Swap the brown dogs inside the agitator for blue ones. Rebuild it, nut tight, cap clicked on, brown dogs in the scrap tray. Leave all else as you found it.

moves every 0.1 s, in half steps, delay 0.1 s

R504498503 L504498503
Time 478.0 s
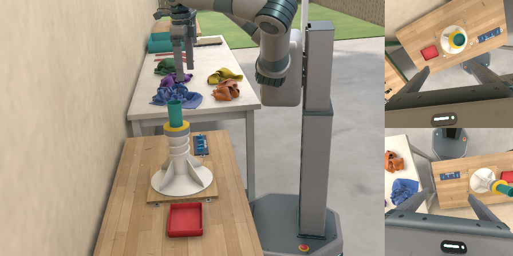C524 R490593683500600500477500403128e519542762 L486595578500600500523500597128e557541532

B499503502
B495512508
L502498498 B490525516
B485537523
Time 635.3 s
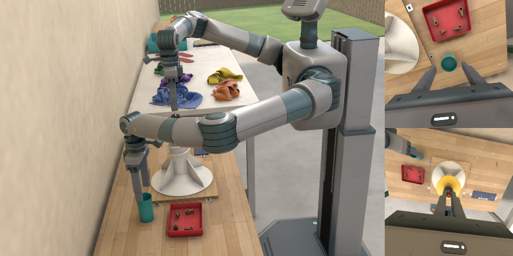C524 R472634598500600500495500600015e498568679 L441689539500600500485500401081e510611489

hold
R502500502 L502500500
R502504502 L502504500
R502508502 L502518500
R502512502 L502530500
R502514502 L504540503
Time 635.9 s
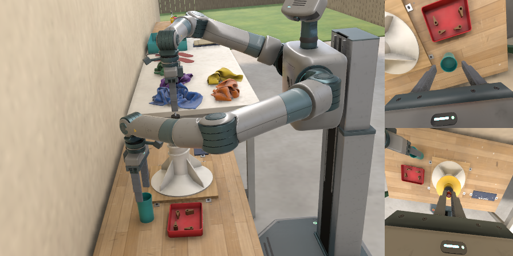C524 R472635598500600500495500600015e498568679 L441691539499600500485500401081e510613489

R502514502 L504542503
L504542503
L502538502
L502528502
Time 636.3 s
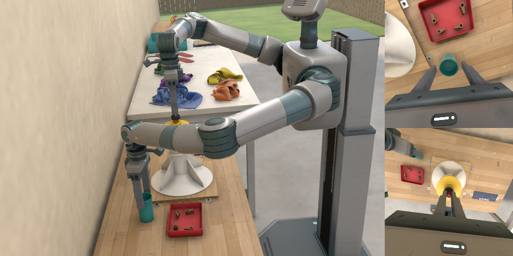C524 R472638597500600500495500600015e498569679 L441698539500600500485500401081e510616490

L502514502
hold
hold
L502498502
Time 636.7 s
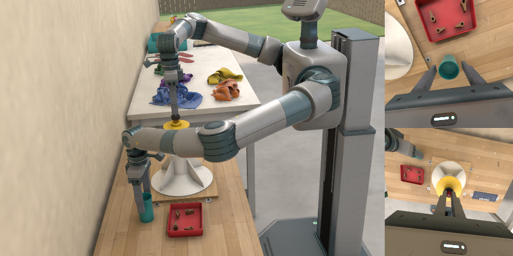C524 R472638597500600500495500600015e497570679 L441702539500600500485500401081e510618490

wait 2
R503504505
R504510503
R504516503
R502518502
R502524502
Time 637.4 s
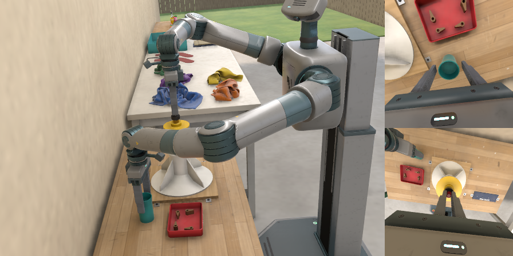C524 R472639597500600500495500600015e497570679 L441702539499600500485500401081e510618490

R502528502
R502530502
hold
hold
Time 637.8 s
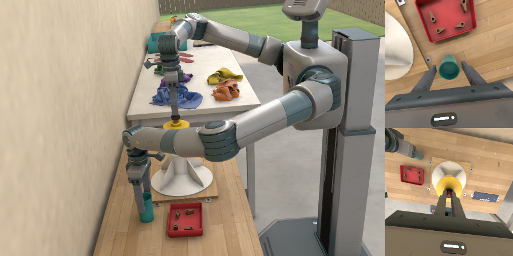C524 R472639597499600500495500600015e497570679 L441701539499600500485500401081e510618491

hold
hold
R503516505
R503508505
R503500505
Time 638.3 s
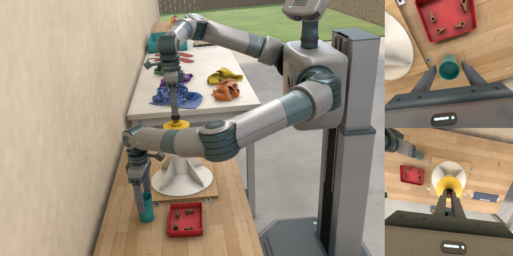C524 R472639597500600500495500600015e497571679 L441702539499600500485500401081e510619491

R503492505
hold
R503490505
hold
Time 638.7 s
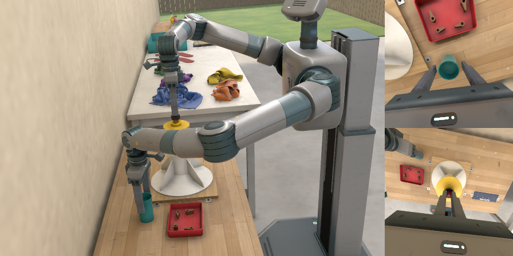C524 R472639597500600500495500600015e497570679 L441702539500600500485500401081e510618490

hold
R504490503500500500540 L504496503498500500474
R504490503500500500540
R504492503500500500540
R502498502500500500540 L502500500
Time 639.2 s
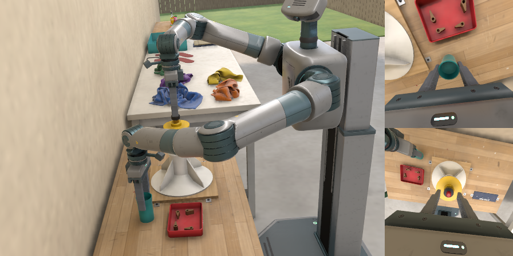C524 R472638597500600500495500600064e497570679 L441701539500600500485500401057e510618491

R500500502500500500540
R502500502500500500535
L502500500500500500500
hold
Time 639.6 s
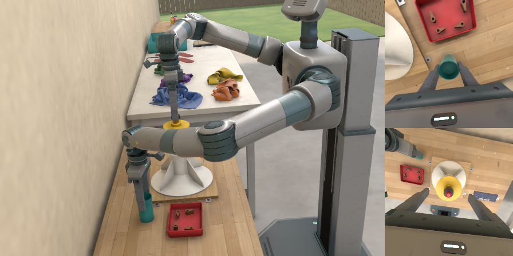C524 R472638597500600500495500600128e497570679 L441701539500600500485500401057e510618490

R502496502 L502496500
R502480502 L502480502
R501462504 L502458502e498476502
R503448519 L503426507e493460505
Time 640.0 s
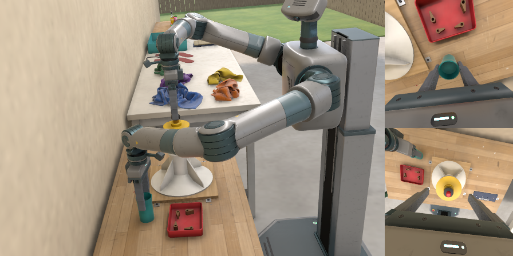C524 R472636597500600500495500600128e498569679 L441699539500600500485500401057e510617490

R504446541 L509400511e496448501
R505456577 L514378528e497442504
R504472612 L522366544e495438509
R505486634 L528358557e492432517
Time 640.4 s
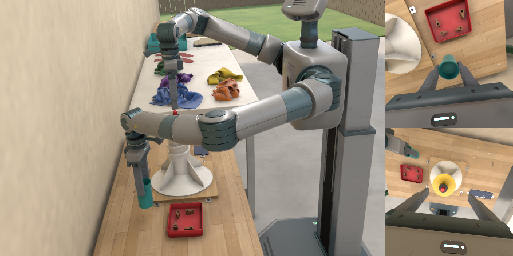C524 R473628608500600500495500600128e501565689 L443681542499600500485500401057e510607490

R506496646 L533358563e491428523
R509502651 L535360566e488430531
R509502653 L535360566e487430537
R509502653 L537360566e488430539
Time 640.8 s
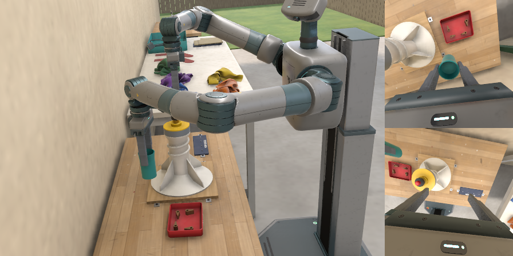C524 R474628633500600499495501600128e507568711 L448657553499600500485500401057e509594493

R507502650 L537360568e490428543
R506502642 L537360568e489426551
R506502628 L537362570e492426553
R506502602 L542370577e491426561
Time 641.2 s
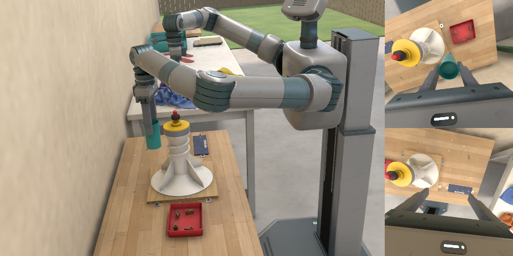C524 R475629655500600499495501600128e515571727 L453636563499600500485500401057e508585498

R505500577 L547380585e495424566
R504500545 L554402601e500416573
R503498523 L561428612e499424579
L562460616e493446576
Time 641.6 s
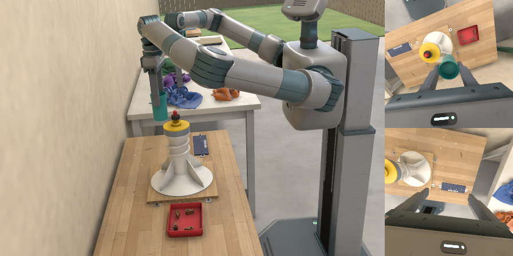C524 R475629668500600499495501600128e522574738 L463615581500600500485499401057e508567512

L558484607e486472569
L543512581e485494550
L529528551
L515526522
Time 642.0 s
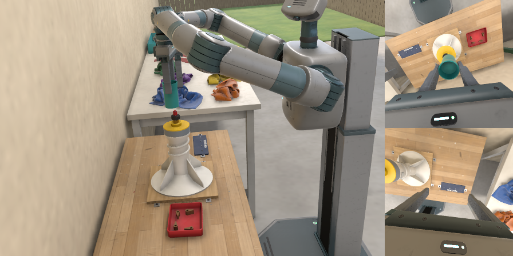C524 R475629669500600500495500600128e523574738 L471616597500600499485499401057e507563521

L509516507
L504504501
hold
hold
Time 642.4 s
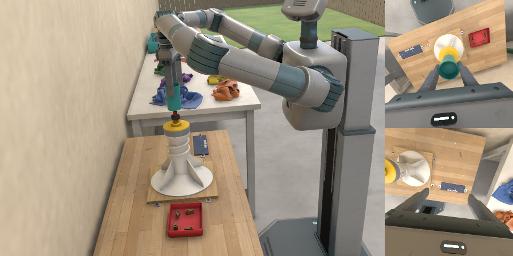C524 R475629668500600500495500600128e523574738 L472618598500600500485500401057e506564521

hold
hold
R503498496 L503500496
R503498494 L503500492
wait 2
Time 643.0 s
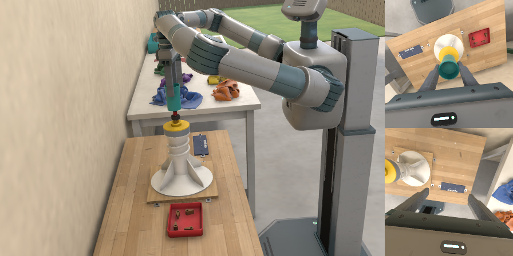C524 R475629668500600500495500600128e522574738 L472618597500600500485500401057e506565521

R503498496
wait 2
L504500499
L504506499
L504520499
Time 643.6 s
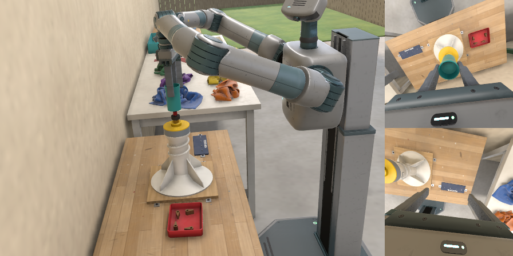C524 R475629668500600500495500600128e522574738 L472618597500600500485500401057e506565521

L502534498
L502544498
L502546498
L502546498e491524495
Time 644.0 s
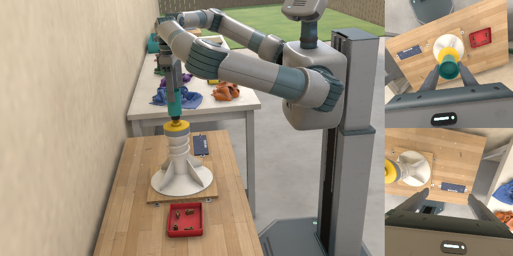C524 R475629668500600500495500600128e522574738 L472625597500600500485500401057e505569520

L504546499e491524495
L502546498e493522495
L502546498
L502532498
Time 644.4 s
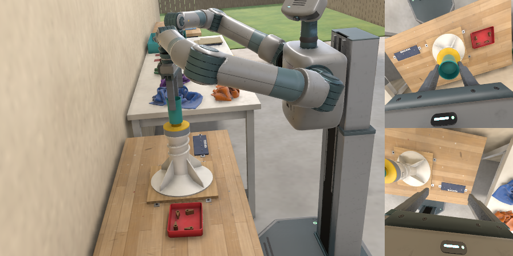C524 R475629668500600500495500600128e522574738 L472634597500600500485500401057e504572518

L502516498500500500497
R502498498
hold
hold
hold
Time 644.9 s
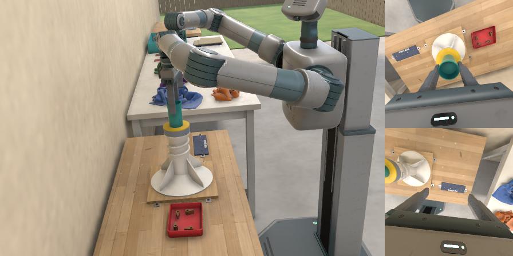C524 R476629668500600500495500600128e522574738 L472635597500600500485500401057e503573518

hold
L504502499500500500540
L504502499500500500540
L504502499500500500540
L502498498500500500540
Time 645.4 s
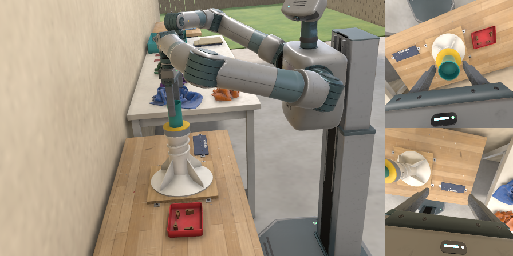C524 R475629668500600500495500600128e522574738 L472636597500600500485500401097e503574518

hold
hold
hold
hold
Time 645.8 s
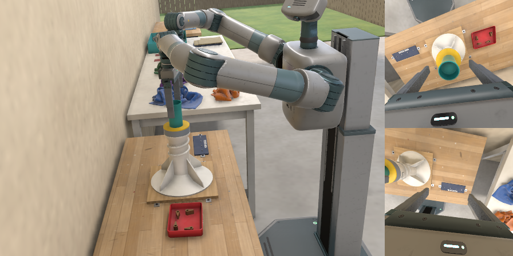C524 R475629668500600500495500600128e522574738 L472636597500600499485499401127e503574518

L502488498
L502470498
L502448498
L503428496
L506424483e517466494
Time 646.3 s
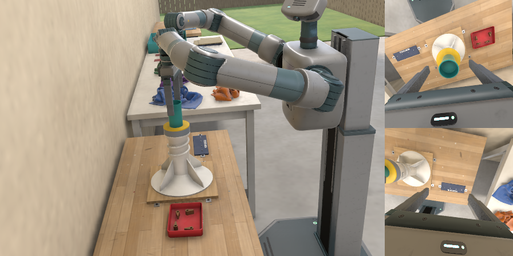C524 R475629668500600500495500600128e522574738 L472632597500600499485499401127e504572519

L516432458e524470471
L525448423e533480438
L535464392e543494407
L543478369e552506386
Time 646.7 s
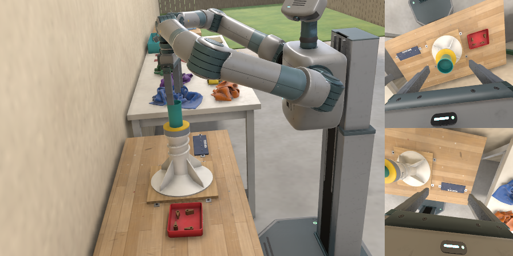C524 R475629668500600500495500600128e522574738 L474620592500600499485499401127e508566515

L546486357e561514379
L546490359e565518384
L543492369e565522394
L538494388e559522411
